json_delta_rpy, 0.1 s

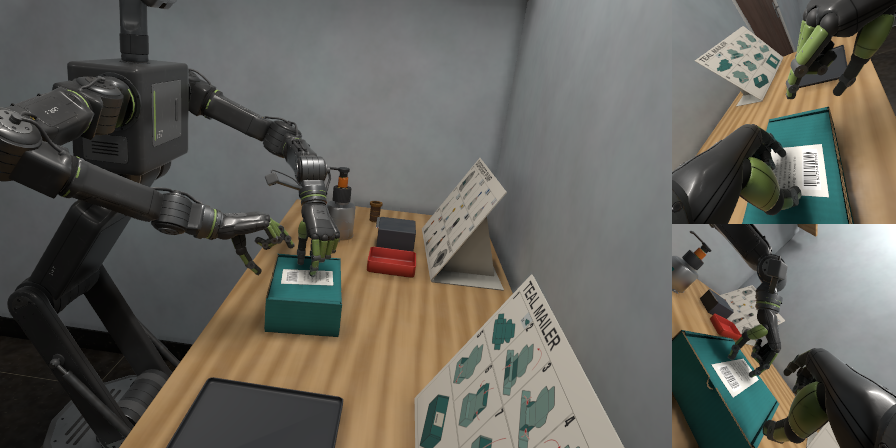R 441 -264 958, 56 18 -80, 65 51 57, 47, tips 15 4 124, 15 89 126, 6 44 74, -10 40 66, -22 39 60. L 496 -159 902, -11 -9 -99, -57 82 -1, 30, tips 15 -16 124, 15 -79 126, 6 -43 74, -10 -40 66, -21 -39 60. Base. Camera 674 -1279 1394, -10 94 -32, 99 14 8

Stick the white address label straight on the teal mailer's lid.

{"right": {"position": {"x": -0.3, "y": 0.2, "z": 0.2}}, "left": {"position": {"x": -8.1, "y": -3.7, "z": -0.4}, "rotation": {"roll": 0.0, "pitch": 0.0, "yaw": 0.9}}}
